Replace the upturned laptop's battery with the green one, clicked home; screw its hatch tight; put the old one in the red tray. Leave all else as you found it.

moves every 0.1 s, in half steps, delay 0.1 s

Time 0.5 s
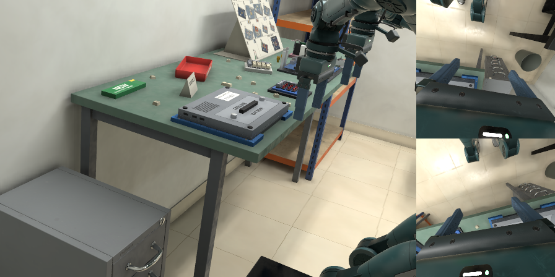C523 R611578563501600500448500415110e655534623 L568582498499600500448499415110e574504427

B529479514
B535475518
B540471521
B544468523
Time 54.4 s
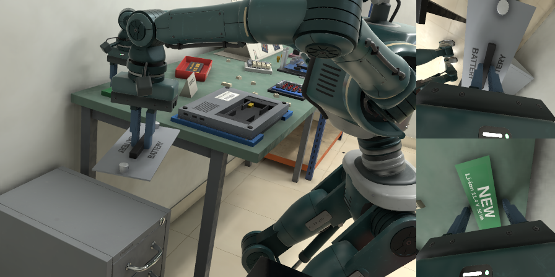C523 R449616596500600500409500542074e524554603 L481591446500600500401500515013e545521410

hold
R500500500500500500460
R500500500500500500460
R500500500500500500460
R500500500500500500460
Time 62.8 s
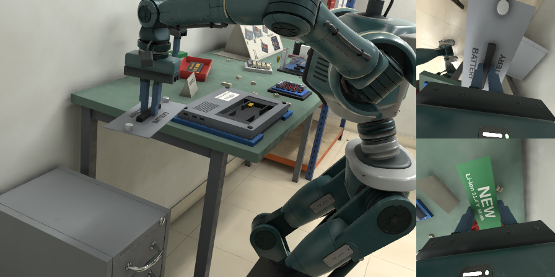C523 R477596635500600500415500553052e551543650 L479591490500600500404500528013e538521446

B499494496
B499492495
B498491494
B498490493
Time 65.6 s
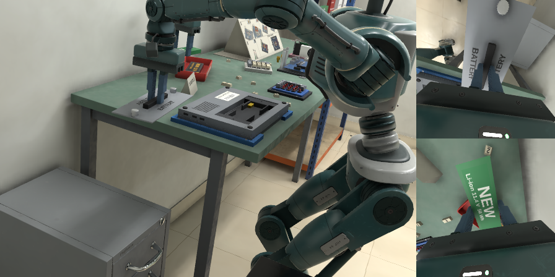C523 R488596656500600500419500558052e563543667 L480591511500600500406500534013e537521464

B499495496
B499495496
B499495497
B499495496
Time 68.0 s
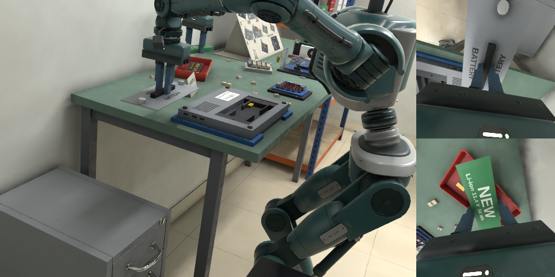C523 R500596675500600500422500563052e574543681 L483591531500600500408500540013e536521480

B500498499
B500498499
hold
hold
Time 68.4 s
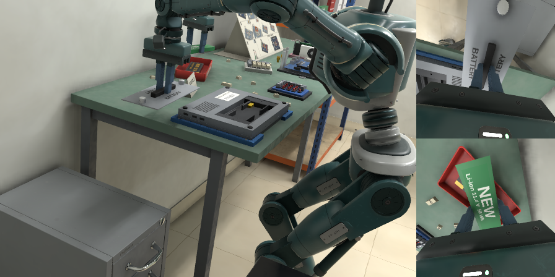C523 R500596677500600500423500563052e575543682 L483591533500600500408500540013e536521481

hold
B499497498
B498490493
B496481487
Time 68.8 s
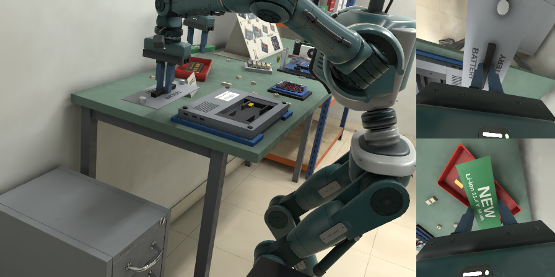C523 R501596678500600501423500564052e576543683 L483591534500600500409500540013e536521482

B495476483
B495476483
B496482487
B498491494
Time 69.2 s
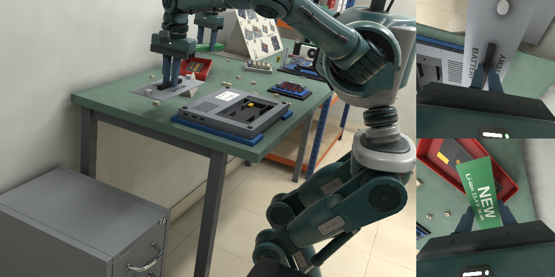C523 R511596692500600500426500567052e585543693 L486591549500600500411500545013e537521494

hold
hold
hold
hold
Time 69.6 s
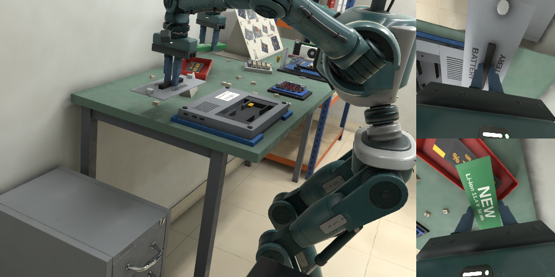C523 R512596694500600500426500568052e587543695 L487591551500600500411500545013e537521497

hold
hold
R507496477500498500500
R511496451
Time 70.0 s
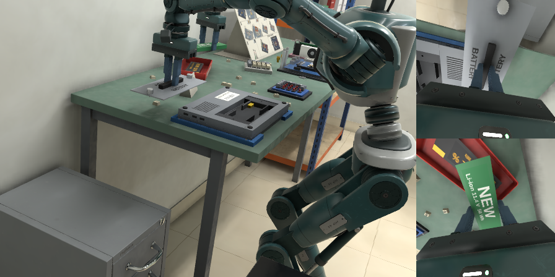C523 R512596693500600500426500568052e587543695 L487591551500600500411500545013e537521497

R516496423500496500500
R520496406500494500500
R523498396500494500500
R526498392500494500500
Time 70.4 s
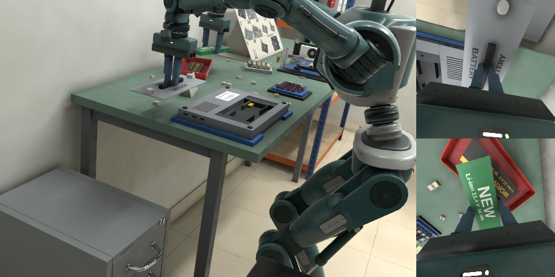C523 R516596677500600501424500565052e588542696 L487591551500600500411500545013e537521497

R526498390498494500500
R524498392498494500500
R524498392498494500500e476486477
R526498390500494500500
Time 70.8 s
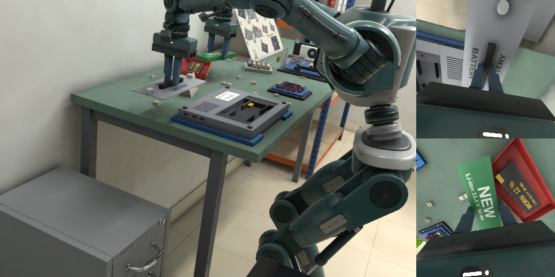C523 R521596654500600500421500562052e586541694 L487591551500600500411500545013e537521497

R526498392500494500500
R526498392500492500500
R526498390498492500500
R526498390498494500500
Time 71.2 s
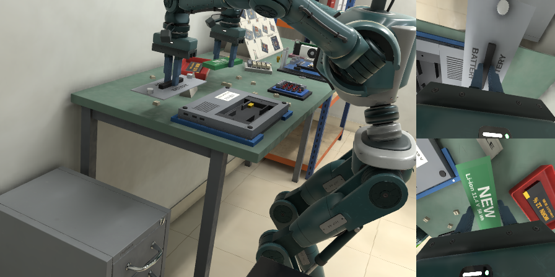C523 R526596632500600501418500558052e579538687 L487591551500600500411500545013e537521497

R526498390498494500500
R526498390500494500500
R526498390500494500500e459486429
R526498392500494500500e462486423
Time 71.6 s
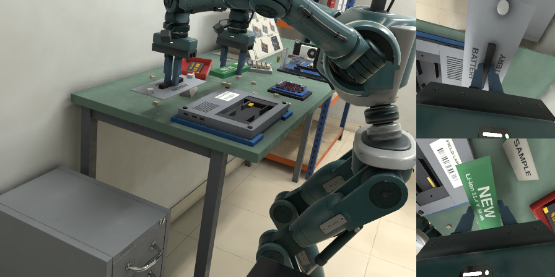C523 R532596609500600501416500555052e570537676 L487591551500600500411500545013e537521497

R526498390498494500500e466488422
R526498392498494500500
R526498390498494500500
R526498392500492500500
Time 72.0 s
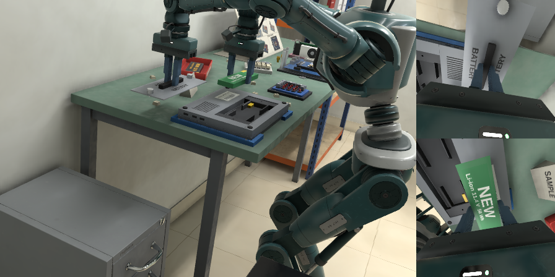C523 R537596587501600500414500551052e563535659 L487591551500600500411500545013e537521497

R526498394
R523502404498494502500
R518512426
R511524451498496500500
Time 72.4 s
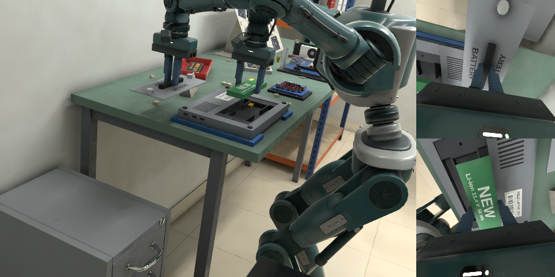C523 R542596565500600500412500547052e559535640 L487591551500600500411500545013e537521497

R505532476500498500500
R503534488
R500520498
R500506500
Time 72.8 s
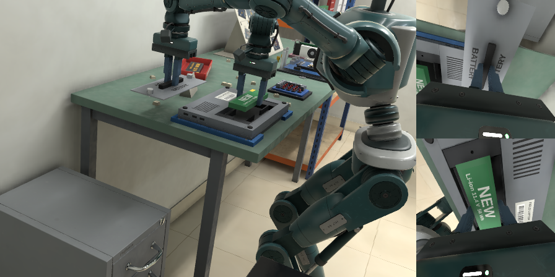C523 R543603560500600500411500546052e558538634 L487591551500600500411500545013e537521497

hold
hold
R502502500
R502506502
R502510502
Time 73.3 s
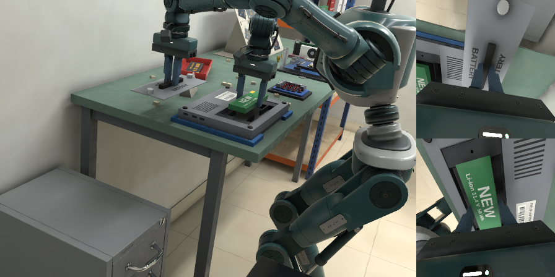C523 R543604561500600500411500546052e558538634 L487591551500600500411500545013e537521497

R502510502
R504510502
R504508502
R502508502
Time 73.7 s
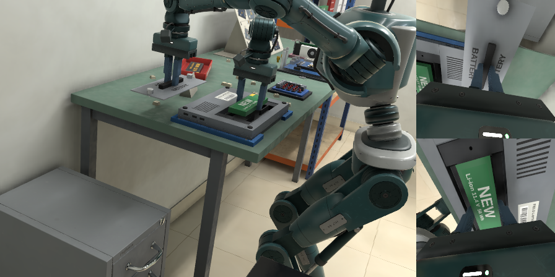C523 R544606561500600500411500546052e558539634 L487591551500600500411500545013e537521497

R500508500
R500508500
R500508500
R500510500
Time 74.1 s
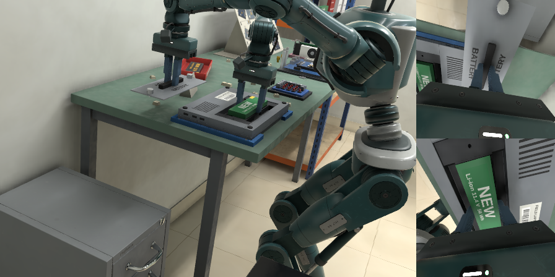C523 R544608561500600500411500546052e557540634 L487591551500600500411500545013e537521497

R500510500
R500510500
R502512500
R502514500
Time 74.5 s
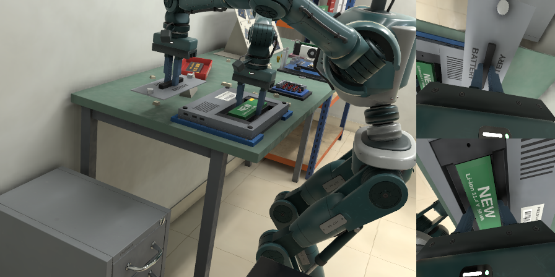C523 R544610561500600500411500546052e557541634 L487591551500600500411500545013e537521497

R500514500
R500516500
R500520500
R500520500
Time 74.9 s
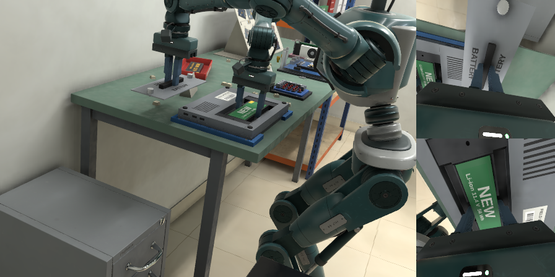C523 R544612561500600500411500546052e557542634 L487591551500600500411500545013e537521497

R500520500
R500500500500500500500
hold
hold
